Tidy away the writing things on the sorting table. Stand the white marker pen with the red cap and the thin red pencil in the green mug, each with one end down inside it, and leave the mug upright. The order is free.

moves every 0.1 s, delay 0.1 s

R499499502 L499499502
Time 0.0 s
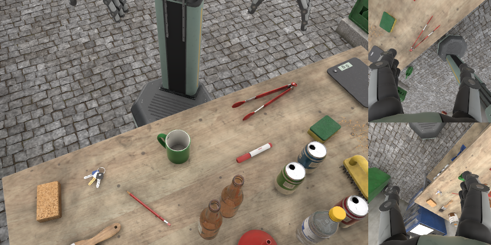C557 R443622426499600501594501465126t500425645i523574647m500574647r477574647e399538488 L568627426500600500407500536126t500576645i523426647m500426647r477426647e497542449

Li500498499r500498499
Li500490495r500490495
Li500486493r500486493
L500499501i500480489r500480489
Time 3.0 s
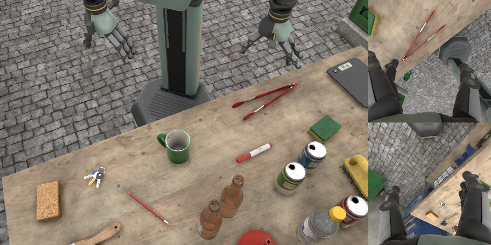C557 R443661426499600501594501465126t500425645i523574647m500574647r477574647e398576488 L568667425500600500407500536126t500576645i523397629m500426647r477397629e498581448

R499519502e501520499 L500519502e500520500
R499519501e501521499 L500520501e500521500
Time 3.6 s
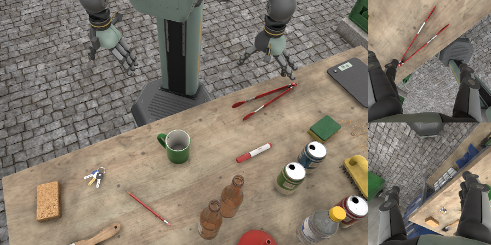C557 R443673426500600501594501465126t500425645i523574647m500574647r477574647e398590488 L568679426500600500407500536126t500576645i523397629m500426647r477397629e497594448

R499514502e502519501 L500514502e500519502
R499510501e502514501 L499509501e499514502
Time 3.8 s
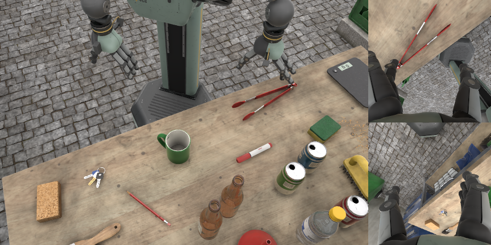C557 R443679426499600501594501465126t500425645i523574647m500574647r477574647e399594488 L568684426500600500407500536126t500576645i523397629m500426647r477397629e498599448

R500505501e501508500 L499505501e499508501
R500501501
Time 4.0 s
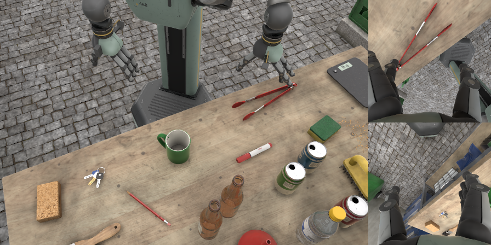C557 R443681426500600501594501465126t500425645i523574647m500574647r477574647e399597488 L568686426500600500407500536126t500576645i523397629m500426647r477397629e497602449

L500500502
hold
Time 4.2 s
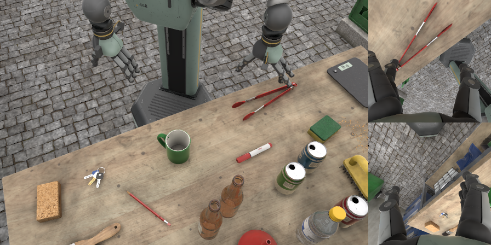C557 R443682426500600501594501465126t500425645i523574647m500574647r477574647e399598488 L568687426500600500407500536126t500576645i523397629m500426647r477397629e497602449

hold
hold
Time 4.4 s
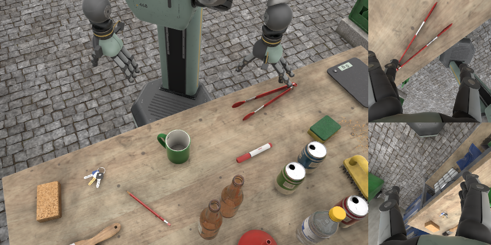C557 R443682426499600501594501465126t500425645i523574647m500574647r477574647e399598488 L568687426500600500407500536126t500576645i523397629m500426647r477397629e497602449

L501502494500497500500t500497500m500504500e504496502
L502504488500493500500t500493500m500507500e507492503
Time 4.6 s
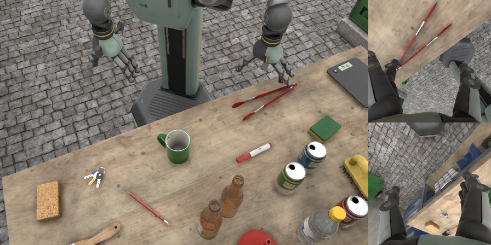C557 R443682426499600501594501465126t500425645i523574647m500574647r477574647e399598488 L568687425500600500406500535126t500575645i523397629m500426647r477397629e497602449

L502503487500488499500t500490500m500510500e506495501
L501503488499484499500t500489500m500510500e504499498
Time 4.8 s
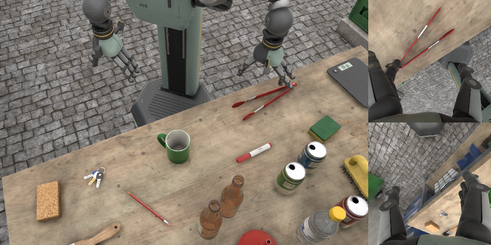C557 R443682426499600501594501465126t500425645i523574647m500574647r477574647e399598488 L569688422500600501404500529122t500571645i523397629m500432647r477397629e499600450

L500503488499483499500t500490500m500510500e504501497
L501502488500482499500t500492500m500511500
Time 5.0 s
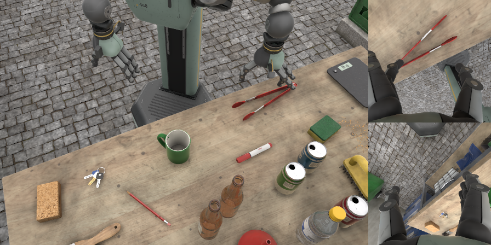C557 R443682426499600501594501465126t500425645i523574647m500574647r477574647e399598488 L569689420501600500402501520112t500566645i523397629m500436647r477397629e500600449

L501502488500482499500t500494500m500511500
L501503488499482500500t500494499m500511500
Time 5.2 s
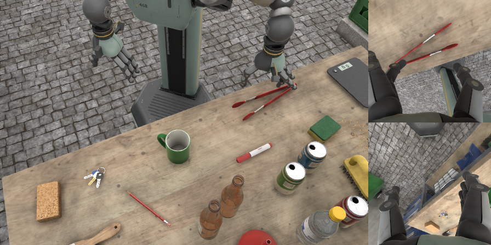C557 R443682426499600501594501465126t500425645i523574647m500574647r477574647e399598488 L569690416502600501400502503098t500560646i523397629m500444647r477397629e501600449

L501502488499482499500t500494499m500511498
L500502488500482499500t500493499m500511493
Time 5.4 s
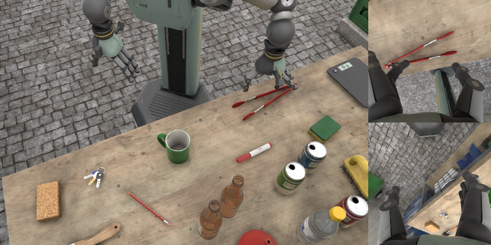C557 R443682426499600501594501465126t500425645i523574647m500574647r477574647e399598488 L569690413501600500401502489088t500557645i523397629m500451647r477397629e503600448

L500502488500481499500t500492500m500511490
L501502488500482499500t500491500m500511487
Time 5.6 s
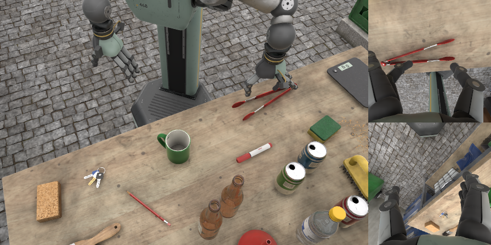C557 R443682426499600501594501465126t500425645i523574647m500574647r477574647e399598488 L569691410502600501403502476077t500553645i523397629m500459643r477397629e503600447

L501502488500482500500t500491497m500510490e509498497
L500503488500482500500t500491493m500510493e509497498
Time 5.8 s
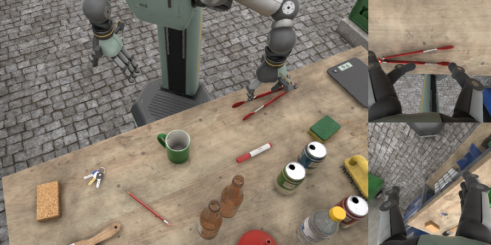C557 R443682426499600501594501465126t500425645i523574647m500574647r477574647e399598488 L570692407503600502407503463065t500549645i523397629m500466635r477397629e505601446

L500502487500481499500t500491490m500509497
L500502488500481499500t500491488m500503499
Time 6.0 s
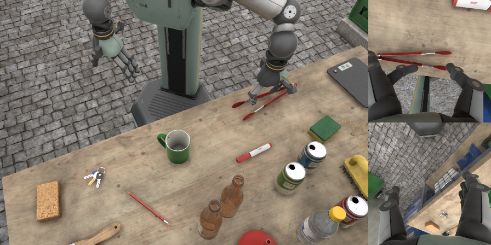C557 R443682426499600501594501465126t500425645i523574647m500574647r477574647e399598488 L570692405502600502412503453056t500544643i523397629m500470631r477397629e507600446

L500502488500482499500t500490489m500503500
L500502488500482499500t500491493m500502500
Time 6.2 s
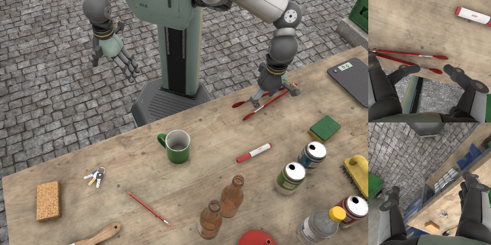C557 R443682426499600501594501465126t500425645i523574647m500574647r477574647e399598488 L570693401503600503422504438044t500536634i523397629m500474631r477397629e509600445

L500503488500482500500t500492497
L500503488500482500500t500493499e509504493
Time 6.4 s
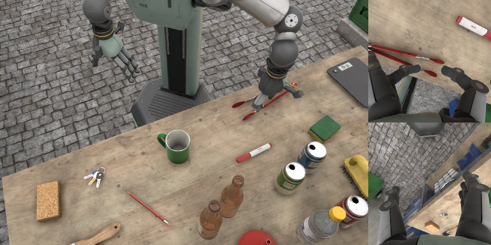C557 R443682426499600501594501465126t500425645i523574647m500574647r477574647e399598488 L570694398503600503431505428037t500531629i523397629m500476630r477397629e510600444

L500503487500481499500t500501502i500501501m500508497r500501501
L500502488500481499500t500497500i500501500m500501500r500501500
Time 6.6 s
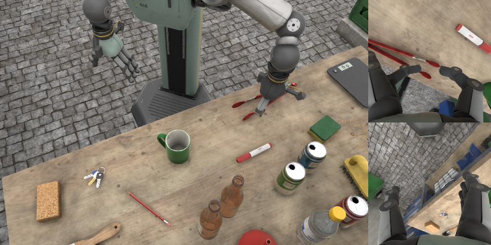C557 R443682426499600501594501465126t500425645i523574647m500574647r477574647e399598488 L570694396502600504439504421034t500528628i523397629m500476630r477397629e513600443

L499502488500482500500t500498500
L499503488500482500500i500499499r500499499
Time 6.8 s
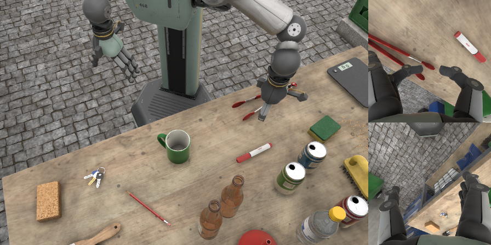C557 R443682426499600501594501465126t500425645i523574647m500574647r477574647e399598488 L570695393502600505454505411030t500527629i523399630m500479629r477399630e515601442

L500503488500482500500i500496496m500498501r500496496
L500503488500482499500i500496496r500496496
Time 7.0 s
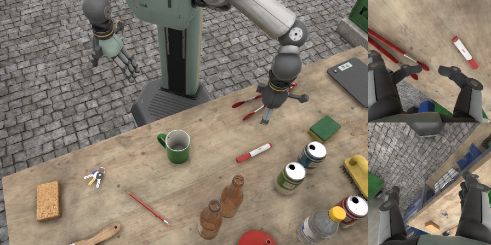C557 R443682426499600501594501465126t500425645i523574647m500574647r477574647e399598488 L570696390502600505466506406030t500526629i523401632m500478630r477401632e517601441

L499504488500482499500
L499504489500481500500i500498498r500498498
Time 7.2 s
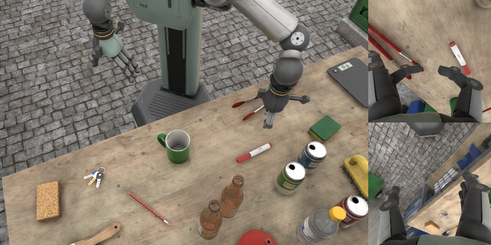C557 R443682426499600501594501465126t500425645i523574647m500574647r477574647e399598488 L570697387502600506479506402031t500526629i523400632m500477631r477400632e520601440

L500504489500482500500
L500504489500482500500i500498498r500498498
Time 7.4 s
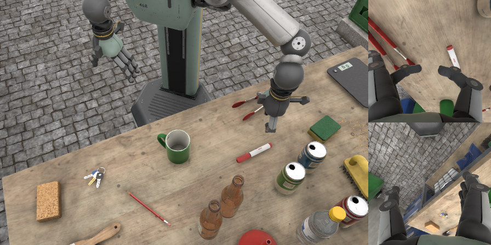C557 R443682426499600501594501465126t500425645i523574647m500574647r477574647e399598488 L570698384500600506494506400031t500526629i523401632m500477631r477401632e523601439

L500505489500482500500
L499505489500482500500
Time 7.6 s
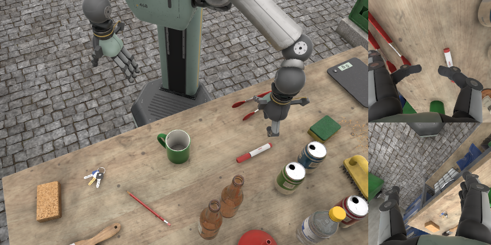C557 R443682426499600501594501465126t500425645i523574647m500574647r477574647e399598488 L570700381500600506508506400031t500526629i523401633m500477631r477401633e526602438

L499506489500482500500
L499506490500482500500i500497498r500497498
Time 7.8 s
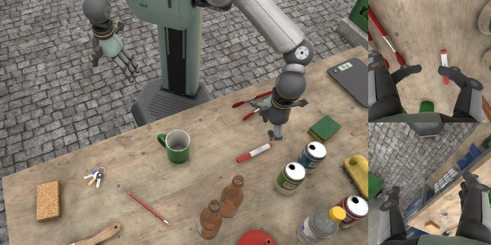C557 R443682426499600501594501465126t500425645i523574647m500574647r477574647e399598488 L570701378499600507521507402031t500525629i523402633m500477631r477402633e529602437

L499507490500483500500
L499509489500486500500i500496496r500496496
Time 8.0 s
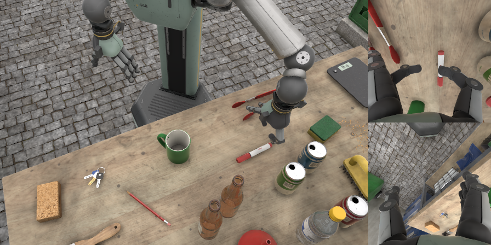C557 R443682426499600501594501465126t500425645i523574647m500574647r477574647e399598488 L570703376498600506534507406031t500525629i523401633m500477631r477401633e532603436

L499512489500491500500i500497497r500497497
L500513489500496500500
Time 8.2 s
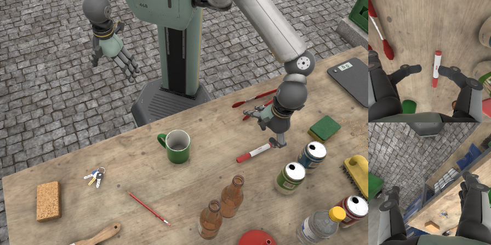C557 R443682426499600501594501465126t500425645i523574647m500574647r477574647e399598488 L570705373497600506543507410031t500525629i523400631m500477631r477400631e534604435

L499508493
hold
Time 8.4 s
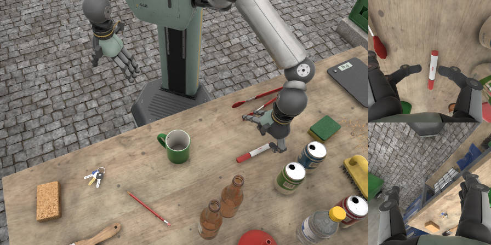C557 R443682426499600501594501465126t500425645i523574647m500574647r477574647e399598488 L570708371497600507545508411031t500525629i523398630m500477631r477398630e536607433

hold
hold
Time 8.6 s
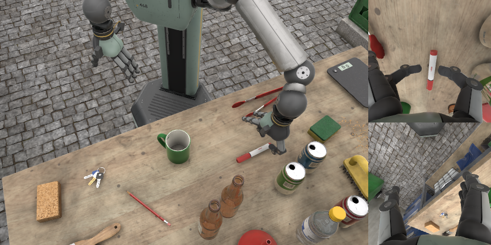C557 R443682426499600501594501465126t500425645i523574647m500574647r477574647e399598488 L570708370497600507545508411031t500525629i523398629m500477631r477398629e537608433

hold
hold
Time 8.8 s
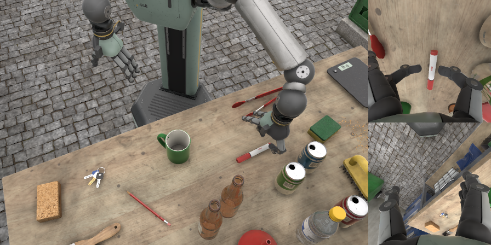C557 R443682426499600501594501465126t500425645i523574647m500574647r477574647e399598489 L569708370497600507545507411031t500525629i523398629m500477631r477398629e536608433

L500498502
hold
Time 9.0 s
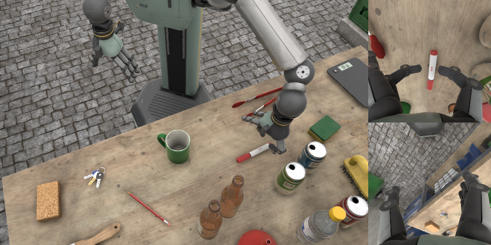C557 R443682426499600501594501465126t500425645i523574647m500574647r477574647e399598488 L570708370497600507545507411031t500525629i523398629m500477631r477398629e536608433

hold
L499498502
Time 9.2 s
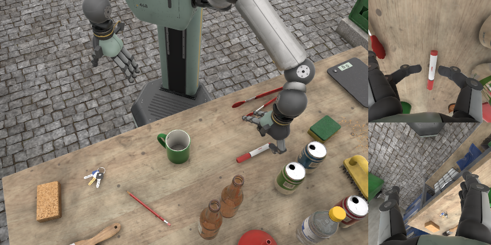C557 R443682426499600501594501465126t500425645i523574647m500574647r477574647e399598488 L570708371497600506545507411031t500525629i523398629m500477631r477398629e536607433

hold
L499500501
L500508500
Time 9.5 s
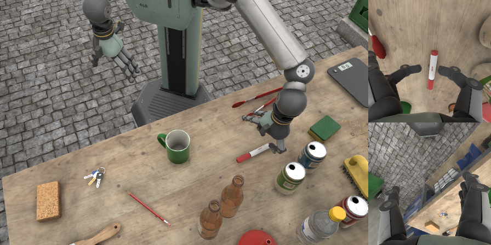C557 R443682426499600501594501465126t500425645i523574647m500574647r477574647e399598488 L570708371497600506545507411031t500525629i523398629m500477631r477398629e536607433

L500516498
L501520498
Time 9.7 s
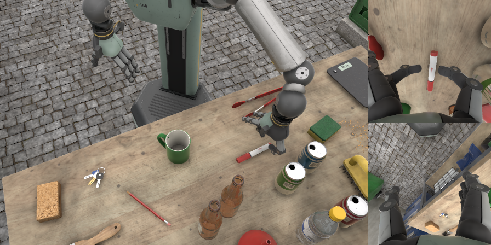C557 R443682426499600501594501465126t500425645i523574647m500574647r477574647e399598488 L570709371497600506544507411031t500525629i523398629m500477631r477398629e536608432

L501519499
L500515501e502508494
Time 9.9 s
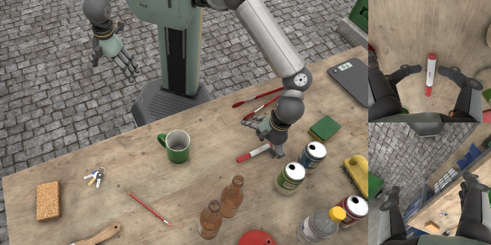C557 R443682426499600501594501465126t500425645i523574647m500574647r477574647e399598488 L570714370497600507544507411031t500525629i523398629m500477631r477398629e537611430

L499510502e502505496
L499507502
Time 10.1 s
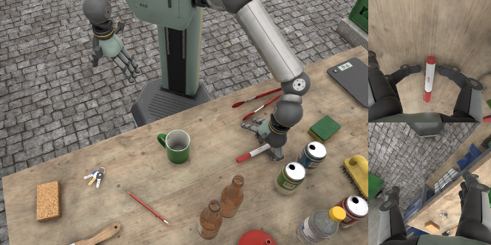C557 R443682426499600501594501465126t500425645i523574647m500574647r477574647e399598488 L570718369497600507545507411031t500525629i523398629m500477631r477398629e537612429

L499506502
L499506502
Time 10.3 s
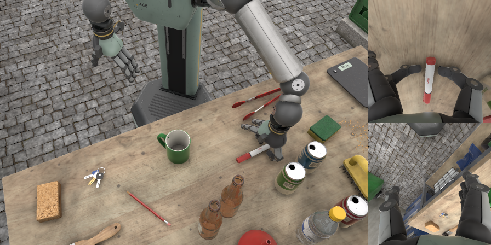C557 R443682426499600501594501465126t500425645i523574647m500574647r477574647e399598488 L570719369497600506545506411030t500525627i523398629m500477631r477398629e537613429

Lt500501503
hold
hold
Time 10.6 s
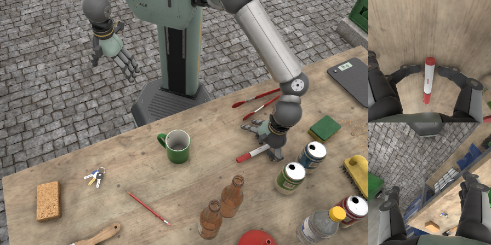C557 R443682426499600501594501465126t500425645i523574647m500574647r477574647e399598488 L570719369497600505545506411030t500524627i523398629m500477631r477398629e537613429

Lt500499503m500503500
Lt500497502m500505500
hold
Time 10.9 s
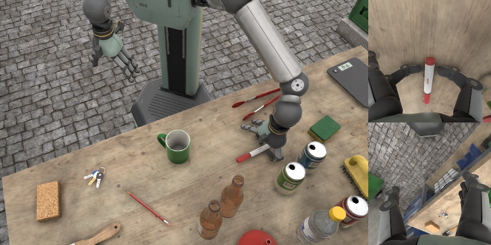C557 R443682426499600501594501465126t500425645i523574647m500574647r477574647e399598488 L570719369497600505545506411028t500524627i523398629m500478631r477398629e537613429

L498505504m500505500
Lt500498502m500505500
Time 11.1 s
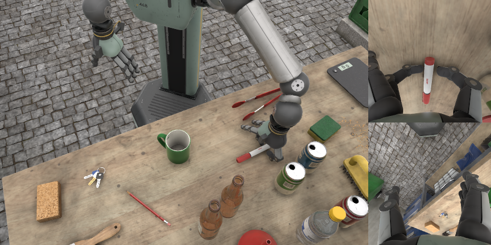C557 R443682426499600501594501465126t500425645i523574647m500574647r477574647e399598488 L570719369497600505545506411024t500522627i523398629m500481630r477398629e537613429

Lm500505500
Lt500498502m500505500
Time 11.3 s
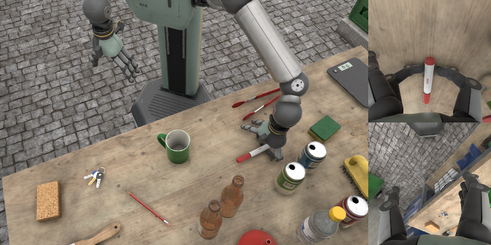C557 R443682426499600501594501465126t500425645i523574647m500574647r477574647e399598488 L570719369497600505545506411020t500522627i523398629m500484630r477398629e537613429

Lt500497502m500505500
Lm500504500
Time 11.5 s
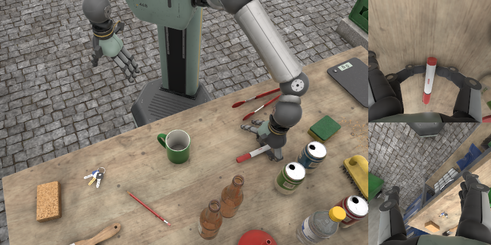C557 R443682426499600501594501465126t500425645i523574647m500574647r477574647e399598488 L570719369497600505545506411017t500521627i523398629m500486630r477398629e537613429

Lt500497502m500504500
Lt500501501m500502499
Lt500498500i500504504m500505497r500504504
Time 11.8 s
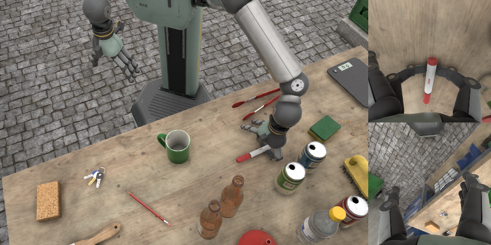C557 R443682426499600501594501465126t500425645i523574647m500574647r477574647e399598488 L570719369497600505545506411014t500519627i523398629m500488630r477398629e537613429

Lt500496499i500506505m500509495r500506505
Li500506505r500506505
